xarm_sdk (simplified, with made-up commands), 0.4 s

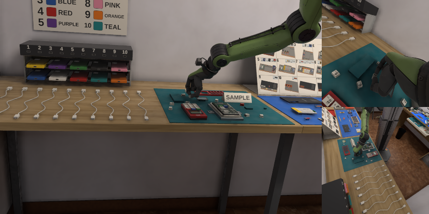R 381 -506 16, 13 5 -99, 41 -91 1, 3, tips 17 33 107, 18 58 108, 7 44 65, -10 41 59. Base. Camera 480 693 355, 2 -95 -31, -100 -4 7
arm.set_servo_cartesian([381.1, -505.9, 16.0, 179.3, -8.2, 24.1])
arm.set_gripper_position(29)
arm.move_thumb(17.5, 32.7, 106.9)
arm.move_index(18.4, 58.5, 108.3)
arm.move_middle(6.6, 43.5, 65.1)
arm.move_ring(-10.3, 41.0, 58.6)
base.move(0.0, 0.0, 0.0)

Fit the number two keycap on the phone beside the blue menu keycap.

arm.set_servo_cartesian([363.1, -484.5, 43.3, 175.4, -6.3, 40.9])
arm.set_gripper_position(3)
arm.move_thumb(17.5, 36.3, 105.2)
arm.move_index(19.2, 54.5, 106.0)
arm.move_middle(6.6, 44.5, 64.4)
arm.move_ring(-10.3, 41.1, 58.5)
base.move(-0.1, 0.0, 0.0)
